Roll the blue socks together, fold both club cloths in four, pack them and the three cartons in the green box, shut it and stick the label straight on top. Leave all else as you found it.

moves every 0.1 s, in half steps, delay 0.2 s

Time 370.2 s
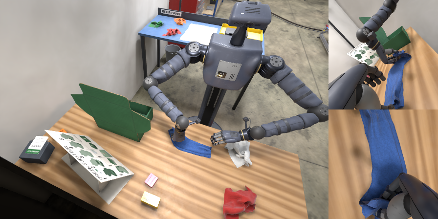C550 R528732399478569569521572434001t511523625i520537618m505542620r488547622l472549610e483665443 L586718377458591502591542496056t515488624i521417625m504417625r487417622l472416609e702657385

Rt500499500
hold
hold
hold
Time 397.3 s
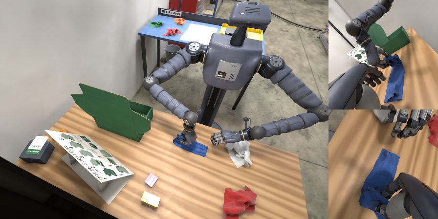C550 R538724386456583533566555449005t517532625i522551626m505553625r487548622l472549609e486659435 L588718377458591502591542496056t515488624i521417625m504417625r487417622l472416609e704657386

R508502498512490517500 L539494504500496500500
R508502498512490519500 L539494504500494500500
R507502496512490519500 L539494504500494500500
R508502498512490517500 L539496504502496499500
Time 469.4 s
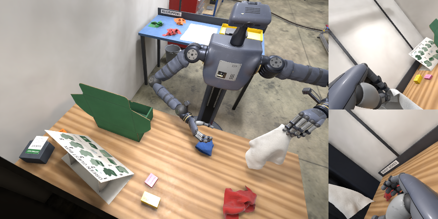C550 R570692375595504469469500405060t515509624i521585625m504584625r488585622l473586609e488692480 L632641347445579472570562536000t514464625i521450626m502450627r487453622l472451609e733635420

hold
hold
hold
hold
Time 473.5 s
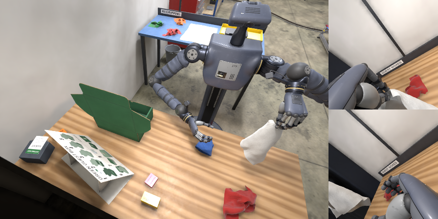C550 R570692375595504469469500405060t515509624i521585625m504584625r488585622l473586609e488692480 L622637350494597476522525594000t514464625i521449626m502450627r487453622l472451609e703632382

hold
hold
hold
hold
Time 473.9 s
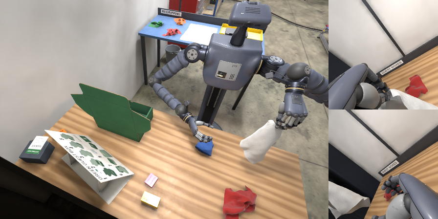C550 R570692375595504469469500405060t515509624i521585625m504584625r488585622l473586609e488692480 L622637350494597476522525594000t514464625i521449626m502450627r487453622l472451609e703632382

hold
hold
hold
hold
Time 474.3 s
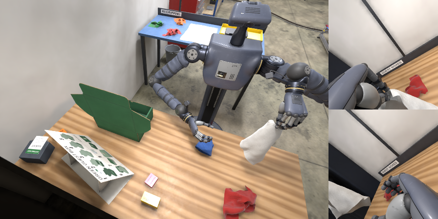C550 R570692375595504469469500405060t515509624i521585625m504584625r488585622l473586609e488692480 L622637350494597476522525594000t514464625i521449626m502450627r487453622l472451609e703632382

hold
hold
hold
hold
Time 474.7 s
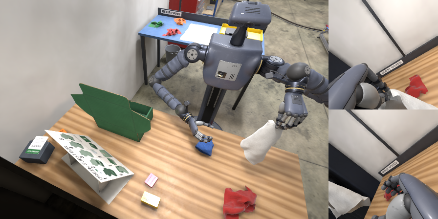C550 R570692375595504469469500405060t515509624i521585625m504584625r488585622l473586609e488692480 L622637350494597476522525594000t514464625i521449626m502450627r487453622l472451609e703632382

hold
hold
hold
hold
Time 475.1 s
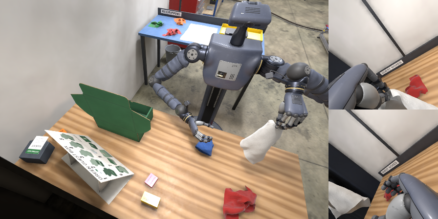C550 R570692375595504469469500405060t515509624i521585625m504584625r488585622l473586609e488692480 L622637350494597476522525594000t514464625i521449626m502450627r487453622l472451609e703632382

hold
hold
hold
R500498500t500502500i500498500m500498500r500498500l500499500 L496502501500494500500
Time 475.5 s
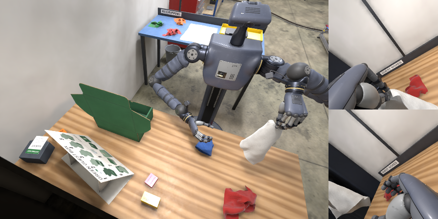C550 R570692375595504469469500405060t515509624i521585625m504584625r488585622l473586609e488692480 L622637350494597476522525594000t514464625i521449626m502450627r487453622l472451609e703632382

R499498498500502500500t500506500i500495500m500495500r500495500l500496500 L494502500500488500500
R499498496500506500500i500495500l500496500 L491502499500482500500e477478488
R499498498500506500500i500495500m500495500r500495500l500496500 L489502497500478500500e477468488
R501496497500506500500t500502500i500498500m500499500l500497500 L489500499500476500500e473466488
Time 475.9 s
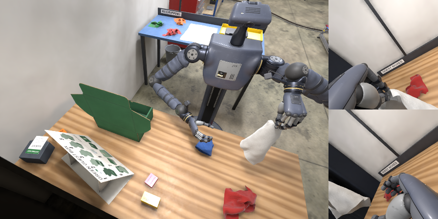C550 R569692375595504468468500405054t515512624i521582625m504581625r488582622l473584609e490693481 L622637350496597476516524596000t514464625i521449626m502450627r487453622l472451609e700630380

R501496496500506500500t501512498i500494499m500497499 L489502497500476500500e471466488
R499498496500506500500t500503500i500498500m500499500r500499500 L489502497500476500500e472464490
R499496496500506500500t500511498i500494499m500495499l500499500 L489502497500474500500e467464490
R501496496500506500500t499495501i500501501m500500501 L491502497500474500500e468466491
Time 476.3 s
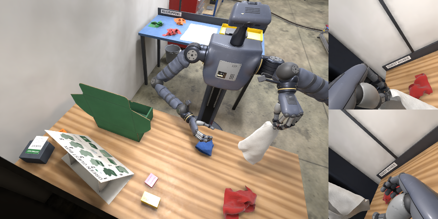C550 R569691374593504464464500407042t516520624i521576625m504578625r488578622l473580609e493697482 L619638349500597476498524597000t514464625i521449626m502450627r487453622l472451609e694623378

R501496496500506500500 L491502497500476500500e472460497
R499498496500508500500 L489504497500476500500e471450501
R499498496500508500500 L489502497500476500500e470446504
R499496498500506500500 L489502499500476500500e468448506
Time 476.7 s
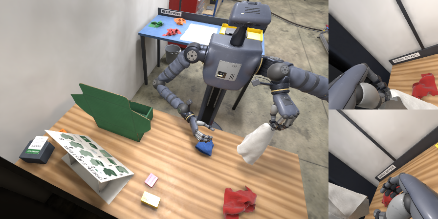C550 R569690373591504459459500409043t515518624i521576625m504577626r488578622l473579609e498701484 L617638349505597476479524595000t514464625i521449626m502450627r487453622l472451609e687614377

R499496498500506500500 L489502499500476500500t506459479e466450507
R501498496500506500500 L489502497500476500500e465452507
R501498496500506500500 L489502497500476500500e463456508
R501498496500506500500 L491502497500476500500i498522489e463460510
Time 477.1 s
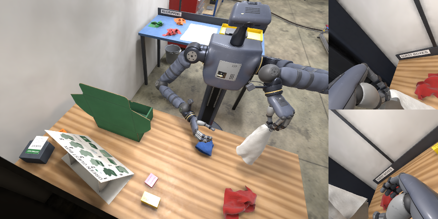C550 R569689372589504455455500411045t515517625i521576625m504577626r488578622l473579609e502703485 L615639348509597477462524589000t514463625i521449626m502450627r487453622l472451609e680602378

R499496496500506500500 L491502497500476500500e461462510
R499496496500506500500 L489502497500476500500e461466508
R501496496500506500500 L489502497500476500500e459470509
R501498496500506500500 L491502497500476500500e459474509
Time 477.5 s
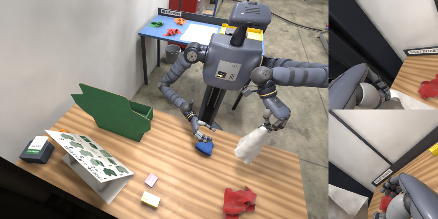C550 R569689371587504451451500413045t515517625i521576625m504577626r488578622l473579609e506706486 L613640348513597479446524580000t514463625i521449626m502450627r487453622l472451609e672594380

R499498496500506500500 L491502497500476500500e459476509
R501496496500508500500 L491502497502476499500e459478509
R501496497500508500500 L489502497500476500500e459480509
R501496497499506498500 L489502497500476500500e459482509
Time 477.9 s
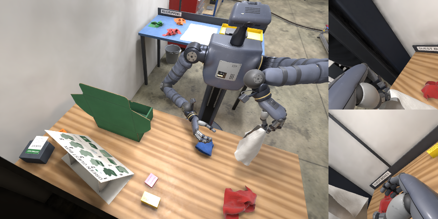C550 R568688369584504447447500416045t515517625i521576625m504577626r488578622l473579609e511709486 L611640347517597482432524569000t514463625i521449626m502450627r487453622l472451609e663589382

R499496496500506500500 L491502497500476500500e459486511
R499498496500506500500 L491502497500476500500e459488511
R501498496500506500500 L491502497500476500500e459488511
R501498496500506500500 L491502497500476500500e459488511
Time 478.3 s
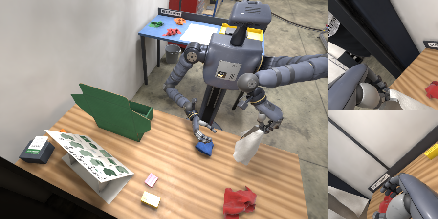C550 R568688368582504442442500418045t515517625i521576625m504577626r488578622l473579609e516711487 L608641346520597486420524555000t514463625i521449626m502450627r487453622l472451609e654585384

R499496496500506500500 L491502497500476500500e459492511
R501496496500506500500 L489502497500476500500e459494511
R501498496500506500500 L489502497500476500500e461496510
R501498497500506500500 L492502496500480500500e467496509
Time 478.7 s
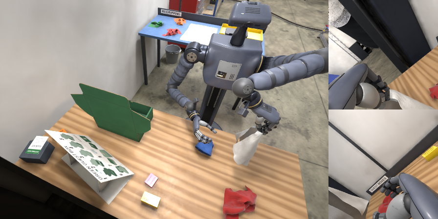C550 R568687367579504439439500421045t515517625i521576625m504577626r488578622l473579609e521713487 L606642346522597490411524539000t514463625i521449626m502450627r487453622l472451609e645583387

L495500497500486500500
R500498500
hold
hold
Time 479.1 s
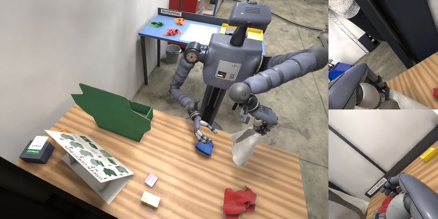C550 R568687367577504436436500423045t515517625i521576625m504577626r488578622l473579609e524714487 L605642345523597493407524526000t514463625i521449626m502450627r487453622l472451609e640583388

hold
hold
hold
hold
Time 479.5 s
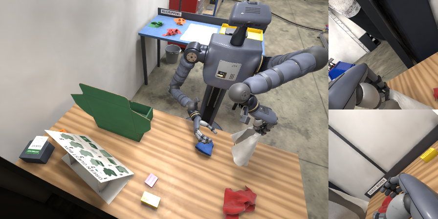C550 R568687367577504436436500423045t515517625i521576625m504577626r488578622l473579609e524714487 L605642345523597493407524527000t514463625i521449626m502450627r487453622l472451609e640583388

hold
hold
hold
hold
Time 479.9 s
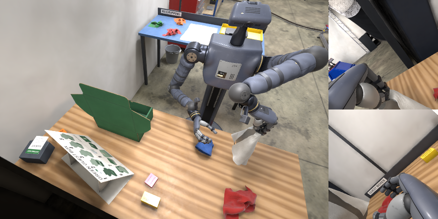C550 R568687367577504436436500423045t515517625i521576625m504577626r488578622l473579609e524714487 L605642345523597493407524527000t514463625i521449626m502450627r487453622l472451609e640583388

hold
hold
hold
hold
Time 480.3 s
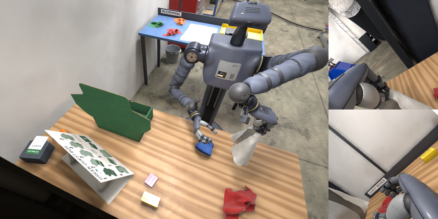C550 R568687367577504436436500423045t515517625i521576625m504577626r488578622l473579609e524714487 L605642345523597493407524527000t514463625i521449626m502450627r487453622l472451609e640583388

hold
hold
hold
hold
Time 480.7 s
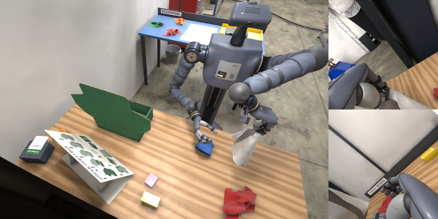C550 R568687367577504436436500423045t515517625i521576625m504577626r488578622l473579609e524714487 L605642345523597493407524527000t514463625i521449626m502450627r487453622l472451609e640583388

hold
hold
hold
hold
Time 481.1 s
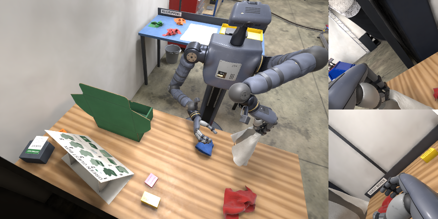C550 R568687367577504436436500423045t515517625i521576625m504577626r488578622l473579609e524714487 L605642345523597493407524527000t514463625i521449626m502450627r487453622l472451609e640583388

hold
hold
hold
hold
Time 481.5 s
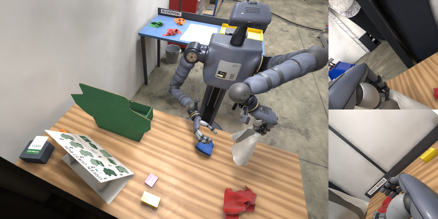C550 R568687367577504436436500423045t515517625i521576625m504577626r488578622l473579609e524714487 L605642345523597493407524527000t514463625i521449626m502450627r487453622l472451609e640583388

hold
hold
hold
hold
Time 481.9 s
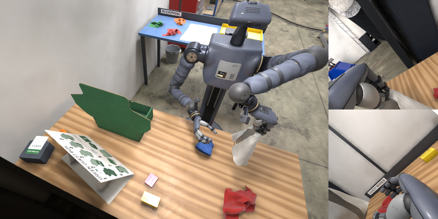C550 R568687367577504436436500423045t515517625i521576625m504577626r488578622l473579609e524714487 L605642345523597493407524527000t514463625i521449626m502450627r487453622l472451609e640583388

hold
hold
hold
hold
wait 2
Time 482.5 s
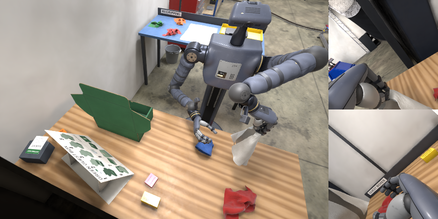C550 R568687367577504436436500423045t515517625i521576625m504577626r488578622l473579609e524714487 L605642345523597493407524527000t514463625i521449626m502450627r487453622l472451609e640583388

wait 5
Re486496496
Re465490490
Re456484487 L500500500
R500500500e453482486
Re453480484
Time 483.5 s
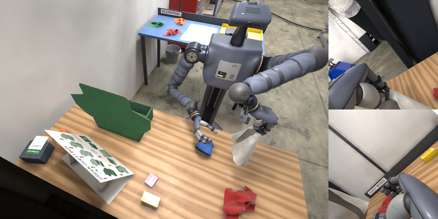C550 R568687367577504436436500423045t515517625i521576625m504577626r488578622l473579609e518712486 L605642345523597493407524527000t514463625i521449626m502450627r487453622l472451609e640583388

Re454476481
R503500497500502500500e472484484
R506500494500506500500e503502491
R514500491500510500500e533518491
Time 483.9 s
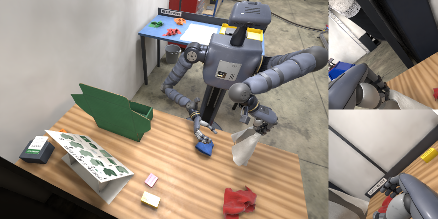C550 R568687366576504436436500424045t515517625i521576625m504577626r488578622l473579609e509708482 L605642345523597493407524527000t514463625i521449626m502450627r487453622l472451609e640583388

R521500487500514500500
R522500484500516500500
R524500482500518500500
R524500482500518500500
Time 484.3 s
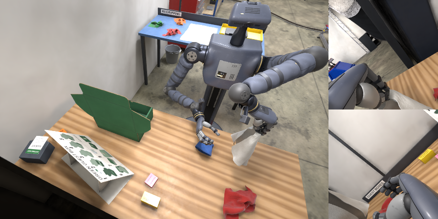C550 R572687363570504428428500430045t515517625i521576625m504577626r488578622l473579609e520713480 L605642345523597493407524527000t514463625i521449626m502450627r487453622l472451609e640583388

R524500484500518500500e565514487
R522500484500518500500e556510484
R522500482500518500500e563510486
R524500482500516500500e570508488
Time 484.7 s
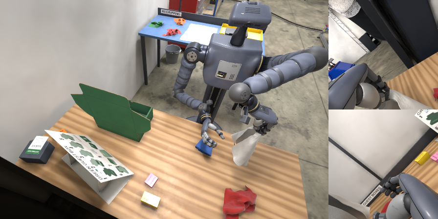C550 R577687359559504419419500441045t515517625i521576625m504577626r488578622l473579609e534717478 L605642345523597493407524527000t514463625i521449626m502450627r487453622l472451609e640583388

R525500481500516500500e563504486
R524500484500516500500e541498478
R522498484500512500500e527496474
R522500482500508500500e526498477
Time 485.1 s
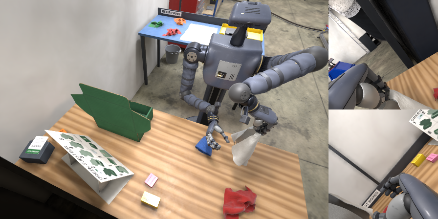C550 R581687355549504413413500451045t515517625i521576626m504577626r488578622l473579609e547718474 L605642345523597493407524527000t514463625i521449626m502450627r487453622l472451609e640583388

R521500481e515498474
R522500482e496494470
R522500484e486492464
R522500482e483492461
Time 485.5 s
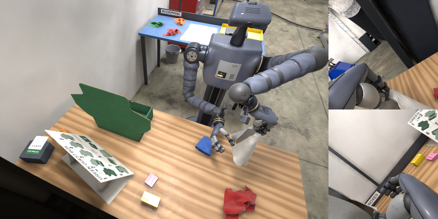C550 R586687351545503411411500455045t515517625i521576625m504577626r488578622l473579609e550717468 L605642345523597493407524527000t514463625i521449626m502450627r487453622l472451609e640583388

R522500482e485490461
R520500485e486490464
R515500489e489492472
R508500493e494494483
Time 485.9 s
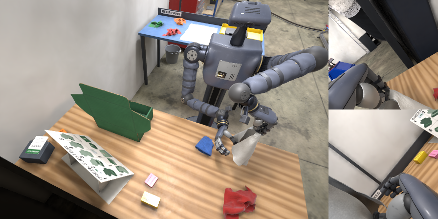C550 R591687347545503411411500455045t515517625i521576626m504577626r488578622l473579609e547715460 L605642345523597493407524527000t514463625i521449626m502450627r487453622l472451609e640583388

hold
hold
hold
hold
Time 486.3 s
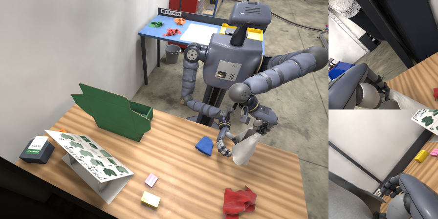C550 R592687346545504411411500455045t515517625i521576625m504577626r488578622l473579609e546714458 L605642345523597493407524527000t514463625i521449626m502450627r487453622l472451609e640583388

hold
hold
hold
hold
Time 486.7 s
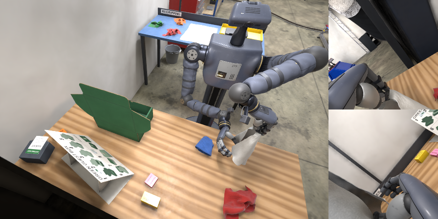C550 R592687346546504411411500454045t515517625i521576625m504577626r488578622l473579609e546714458 L605642345523597493407524527000t514463625i521449626m502450627r487453622l472451609e640583388

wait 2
Rt500504500i500496500m500496500r500497500l500497500
Rt500506500i500495500m500494500r500495500l500496500
Ri500495500r500495500l500496500
Rt500505500i500495500m500494500r500495500l500496500
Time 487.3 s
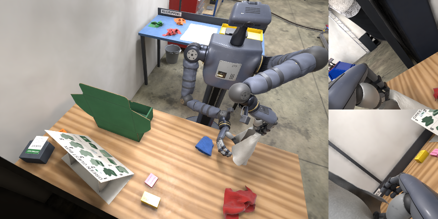C550 R592687346546504411411500454042t515518625i521575626m504575626r488576622l473578609e546714458 L605642345523597493407524527000t514463625i521449626m502450627r487453622l472451609e640583388

Rt500505500i500495500m500494500r500495500l500496500
Rt500505500i500494500m500494500r500495500l500496500
Rt500505500i501494500m500494500r500495500l500495500
Rt500505500i501494500m500494500r500495500l500495500
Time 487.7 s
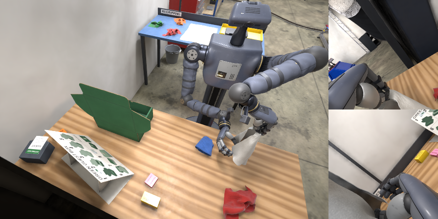C550 R592687346546504411411500454028t515525625i520568626m504568626r488570622l473573609e546714458 L605642345523597493407524527000t514463625i521449626m502450627r487453622l472451609e640583388

Rt500505500i500494500m500494500r500495500l500495500
Rt500505500i500494500m500494500r500495500l500495500
Rt500505500i500494500m500494500r500495500l500495500
Rt500505500i500494500m500493500r500495500l500495500
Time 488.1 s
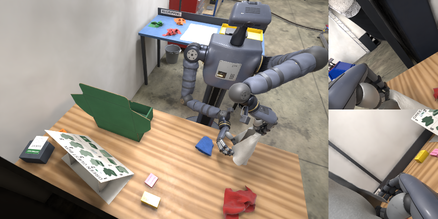C550 R592687346546504411411500454015t515530625i521561626m504561626r488564622l472567609e546714458 L605642345523597493407524527000t514463625i521449626m502450627r487453622l472451609e640583388

Rt500505500i500494500m500493500r500495500l500494500
Rt500506499i500494499m500493499r500495500l500494500
Rt500506500i500493499m500493499r500495500l500494500
Rt500505500i500494499r500495500l500494500
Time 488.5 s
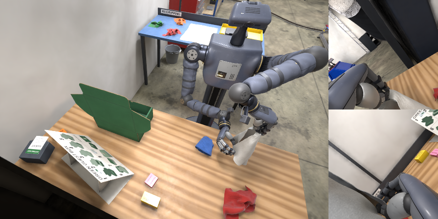C550 R592687346546504411411500454002t515536625i521554626m504552626r488558622l472560609e546714458 L605642345523597493407524527000t514463625i521449626m502450627r487453622l472451609e640583388

Rt500505500r500495500l500494500
Rt500508499r500494500l500494500
Rt501516494i499491497m501495497r500494500l501495500
Rt503530487i498484493m501491495
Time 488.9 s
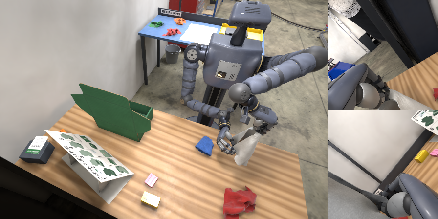C550 R592687346546504411411500454000t515538626i522551626m503549626r488552622l472553610e546714458 L605642345523597493407524527000t514463625i521449626m502450627r487453622l472451609e640583388

Rt505540478i497478489m502487493
hold
Rm503489494
hold
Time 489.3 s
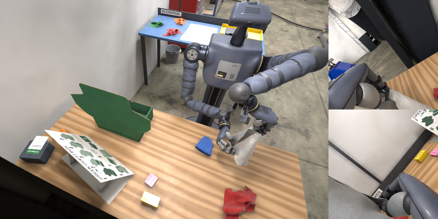C550 R592687346546504411411500454000t514540625i519550625m502548626r488547622l473549610e546714458 L605642345523597493407524527000t514463625i521449626m502450627r487453622l472451609e640583388

Rt505537480
hold
hold
hold
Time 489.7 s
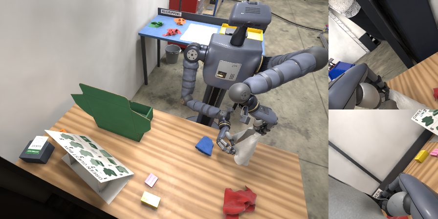C550 R592687346546504411411500454000t515542625i521551626m502547625r488547622l473549610e546714458 L605642345523597493407524527000t514463625i521449626m502450627r487453622l472451609e640583388

Rt505536480
hold
hold
hold
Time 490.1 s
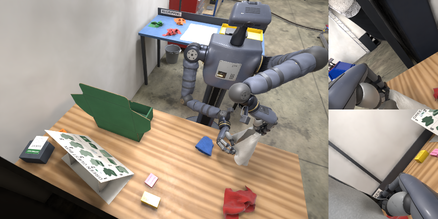C550 R592687346546504411411500454000t515542624i521551626m502547625r488547622l473549610e546714458 L605642345523597493407524527000t514463625i521449626m502450627r487453622l472451609e640583388

hold
hold
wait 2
R501498502503498501500 L504502501500506500500
R500498506503496503500 L509506503500514500500e519488507
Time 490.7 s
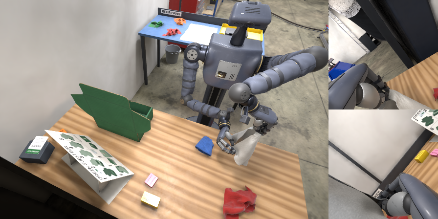C550 R592687346546504411411500454000t515542624i521551626m502547625r488547622l473549610e546714458 L605642345523597493407524527000t514463625i521449626m502450627r487453622l472451609e640583388

R499496509504492505500 L516506505501522502500e530484509
R497496511506490506500 L521508506501528502500
R497494511507490508500 L523508505500530500500
R499496511507490508500 L522510503500532500500
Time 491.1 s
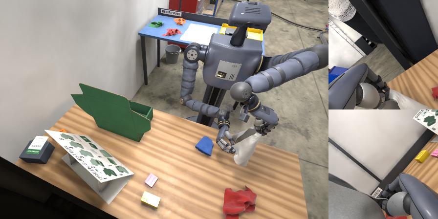C550 R592686348549508413413499450000t515542624i521551626m502547625r488547622l473549610e542714458 L607643346522597491411524538000t514463625i521449626m502450627r487453622l472451609e647581389

R497498511506490506500 L522510503503532501500
R497496511506490506500 L522510503503530501500
R499494511507490508500 L522508503500530500500
R499496511507490508500 L523508505500532500500
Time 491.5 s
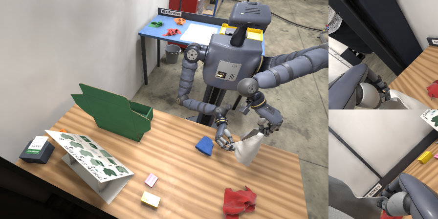C550 R592686350554514417417497445000t515543624i521551626m502547625r488547622l473549610e538714458 L612645346519597487421523557000t514463625i521449626m502450627r487453622l472451609e655579390

R497496509507490508500 L525510505501532502500e556496509
R497494509507490508500 L524510503501530502500
R499494511507490508500 L522510503500530500500
R501494510506490506500 L522510503500532500500
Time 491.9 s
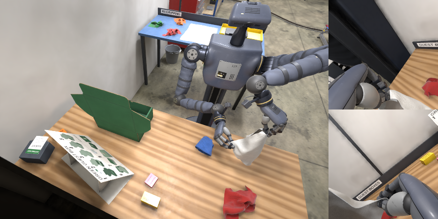C550 R591685352559522423421495438000t515543624i521552626m502547625r488547622l473549610e533712457 L616647347514597483437522574000t514463625i521449626m502450627r487453622l472451609e667578391

R501490508507490508500 L522510503503532501500
R503488510507490508500 L523510505503530501500e567526506
R503488510505490509500 L523508505500530500500e570538501
R505488509505490509500 L522510503500532500500e571542504
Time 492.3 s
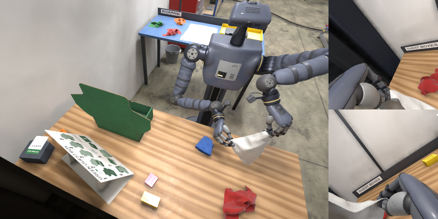C550 R592684355563529429427493432000t515544624i521552626m502547625r488547622l473549610e527710454 L621650348510598481456522587000t514463625i521449626m502450627r487453622l472451609e680581393

R505488509505490509500 L522510503500532500500e571546506
R505486509505490509500 L522510503500530500500e572554508
R505486509505490509500 L522510503502530499500
R505486509506490511500 L522510503502532499500
